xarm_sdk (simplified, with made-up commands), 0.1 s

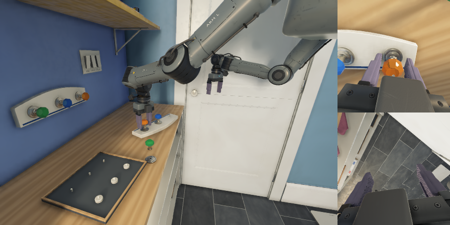R 543 -155 158, 0 0 -100, 0 -100 0, 94. L 526 382 51, 0 1 -100, -18 98 1, 50. Base. Camera -170 708 405, 77 -53 -35, -56 -83 2
right.set_servo_cartesian([542.8, -154.7, 158.4, -180.0, 0.0, 0.0])
right.set_gripper_position(850)
left.set_servo_cartesian([525.8, 381.7, 51.1, 179.7, 0.1, -169.9])
left.set_gripper_position(450)
base.move(0.0, 0.0, 0.0)

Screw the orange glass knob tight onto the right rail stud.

right.set_servo_cartesian([542.4, -155.1, 158.0, -180.0, 0.0, 0.0])
left.set_servo_cartesian([525.4, 380.4, 52.1, 179.7, 0.1, -143.4])
base.move(0.1, -0.1, 0.0)
